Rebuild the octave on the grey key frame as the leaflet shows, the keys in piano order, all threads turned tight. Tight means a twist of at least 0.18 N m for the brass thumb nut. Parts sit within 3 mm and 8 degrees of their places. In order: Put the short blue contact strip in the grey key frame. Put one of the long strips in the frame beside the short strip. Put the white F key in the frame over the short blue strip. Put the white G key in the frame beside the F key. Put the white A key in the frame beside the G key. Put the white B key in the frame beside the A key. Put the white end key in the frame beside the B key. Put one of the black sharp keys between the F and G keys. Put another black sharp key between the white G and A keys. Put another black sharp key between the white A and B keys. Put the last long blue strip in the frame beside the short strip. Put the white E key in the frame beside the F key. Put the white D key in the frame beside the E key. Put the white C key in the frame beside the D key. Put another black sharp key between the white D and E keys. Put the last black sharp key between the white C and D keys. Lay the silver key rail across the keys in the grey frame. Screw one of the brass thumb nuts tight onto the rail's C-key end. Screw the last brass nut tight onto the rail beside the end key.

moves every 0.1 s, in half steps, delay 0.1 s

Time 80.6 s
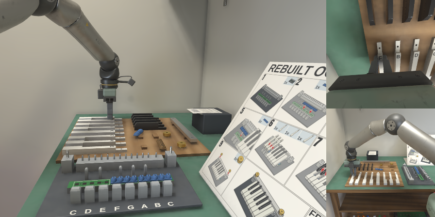C512 R451563480501600500522500402012e424465403

R501440492500498500500
R506428464499496502500
R517436433499492502500
R526458407500478500500
R527486392500464500500
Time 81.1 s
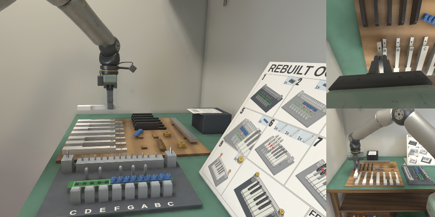C512 R454548469500600500528500404012e423453395

R528500386499454502500
R529500384497446501500e524448426
R528498386498442499500e523454425
R529498389500442500500
R530500387499442502500
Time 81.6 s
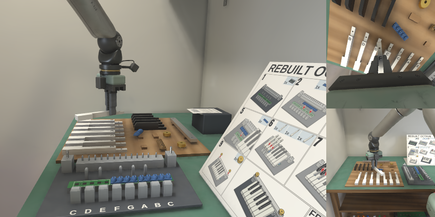C512 R462547438500600500570500428012e428437374

R530500387497442501500
R528500386498442499500
R528500386500442500500
R530498387500442500500
R530498387498444499500
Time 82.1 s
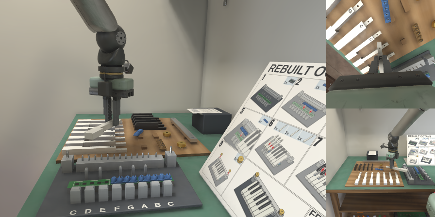C512 R471547403500600501598500482012e429427351

R528500386498448499500
R529500389498452499500
R527502394497464501500
R522508405499480502500
R515522437500490500500
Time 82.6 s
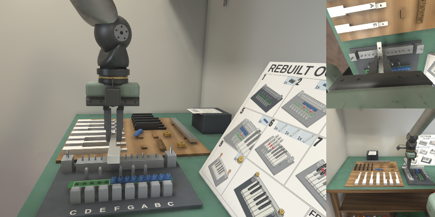C512 R478547376500600500598500518012e427424339

R507532473
R502524494
hold
hold
hold
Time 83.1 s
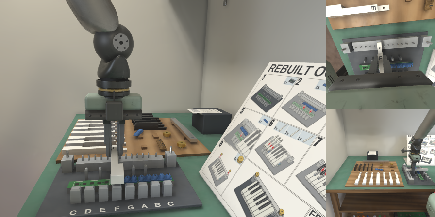C512 R479552370500600500598500521012e430424338

hold
R500500500
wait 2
R500504500
R500506500
R500510500
R500514500
R500514500
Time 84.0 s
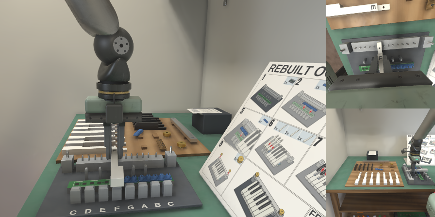C512 R479555370500600500598500521012e432425339

R500514500
R500514500
R500512500
R500506500
hold
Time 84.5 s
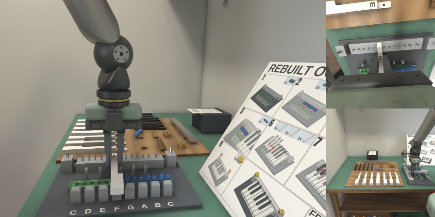C512 R479558369500600500598500521012e434426340

hold
hold
hold
R500502500500500500510
R500502500500500500505
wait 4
R500476500
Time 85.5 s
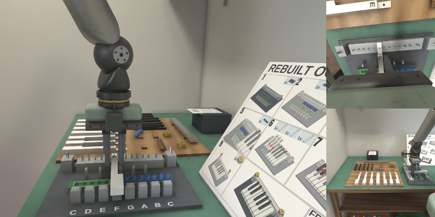C512 R479558370500600500598500521017e434426340

R500454506500502500500
R490454539500510500500
R480468578500522500507
R473484601500546500500e497506533
R470494613500570500500e507512546
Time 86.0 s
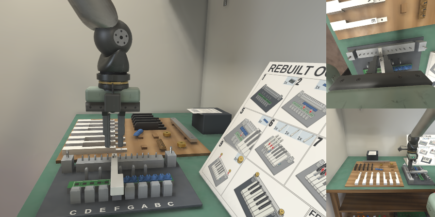C512 R477549378500600500599500512024e428424340

R471500618500584500500
R468500619500588500500
R468500619502588501500
R471500618502586501500
R469500617500586500500
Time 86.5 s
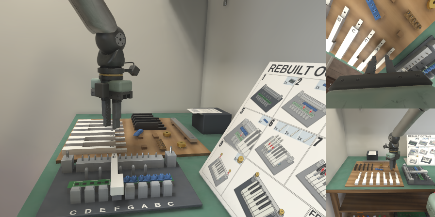C512 R468548411500600500580500440024e428429357

R469502617500584500500
R469508615501566498500
R473518606501544498500
R483536567502524501500
R494546526
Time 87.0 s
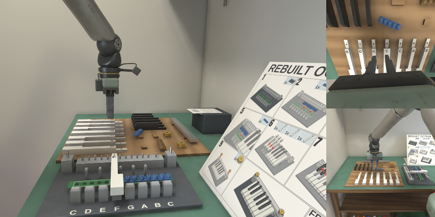C512 R459551444500600499524499403024e425441381

R501530503
R498510499
hold
hold
hold
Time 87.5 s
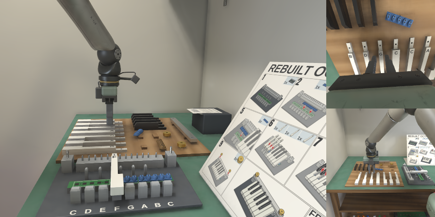C512 R459557446500600500523500403024e426442382

R501514498
R501528498501502498500
R502530501
R500524500500500500500
Re511506500
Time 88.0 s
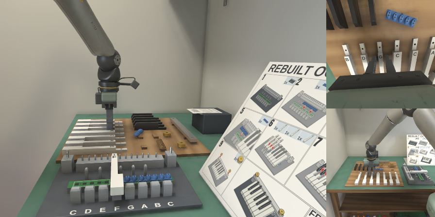C512 R459562445500600500522500402024e426444384

R500504500
hold
hold
R500500500500500500476
hold
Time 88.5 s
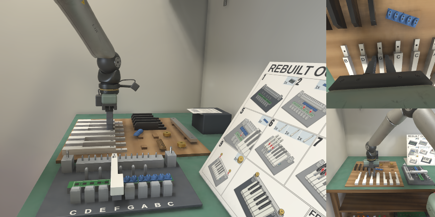C512 R459563445500600500522500402023e428445384

hold
hold
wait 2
R501468498
R504436491500498500500
R514428460500490500500
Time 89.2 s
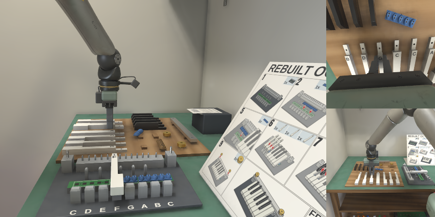C512 R459558445500600500522500403012e427444383

R526438426500478500500
R534462402500454500500
R539488391499430502500
R541502387497418501500
R541500385498414499500
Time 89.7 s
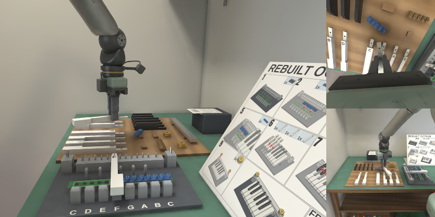C512 R469548418500600500567500426012e429431361

R541498385500412500500
R541500385500412500500
R541500385498412499500
R539500384498416499500
R539502391498434499500
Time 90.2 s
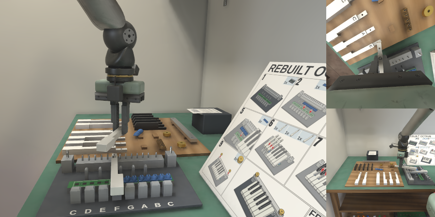C512 R479547389500600500600500492012e431426347

R535506400498456499500e510494454
R522522436500476500500e522504474
R512534472500492500500
R503526493
hold
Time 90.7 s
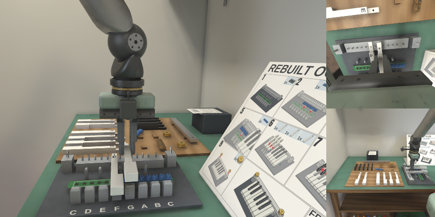C512 R486553371500600500598500521012e435426338

hold
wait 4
R499502502
R499504502
R500510500
R500514500
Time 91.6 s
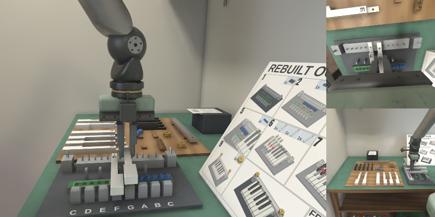C512 R485553371500600500598500521012e436426338

R500514500
R500512500
R500514500
R500512500
R500508500
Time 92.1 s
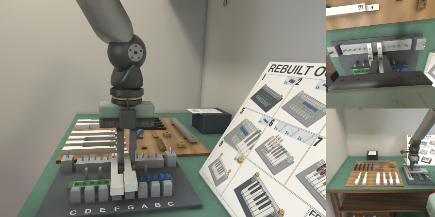C512 R485557371500600500598500521012e439428339

hold
hold
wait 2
R500502500500500500510
R500502500500500500505
hold
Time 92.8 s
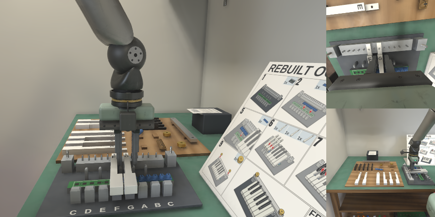C512 R485558371500600500598499521021e439428340

hold
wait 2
R500476500
R498454506500504500508
R484454532500522500500
R473466560500546500500
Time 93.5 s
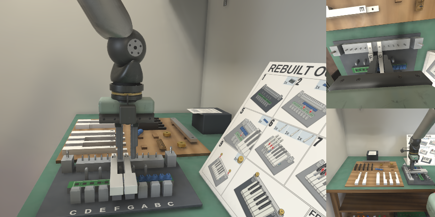C512 R485552372501600500599499517025e433426339

R469482569500568500500
R468494567499584502500
R470500568499590502500
R470502566500592500500
R470500566502592501500
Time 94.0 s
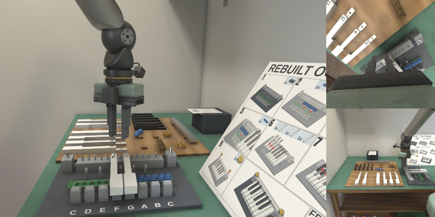C512 R477548389500600500589500455025e429426347

R469502565502592501500
R466508572500586500500
R465516574500574500500e496516546
R477534551500544500500
R492546520
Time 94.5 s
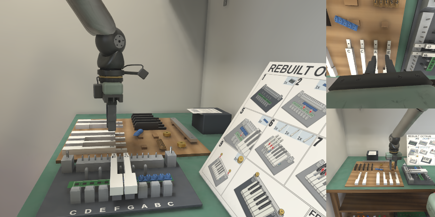C512 R467551410500600500524500403025e427430361

R498532504
R500510500
hold
hold
hold
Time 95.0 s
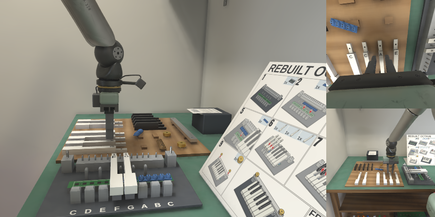C512 R467556411500600500522500402025e428431363

hold
R498514499
R497528497
R499530497
R500524500
R500514500501500498500
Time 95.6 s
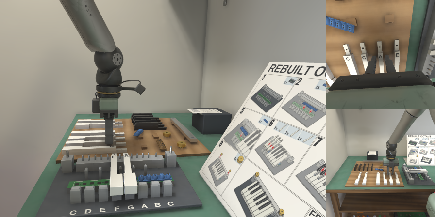C512 R466562411500600500522500402025e431434366

hold
hold
hold
R500500500500500500475
hold
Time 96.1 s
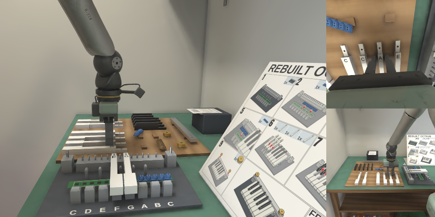C512 R466563411500600500522500402023e430434366

hold
hold
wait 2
R500468500
R505436493500496500500
R519428469500480500500
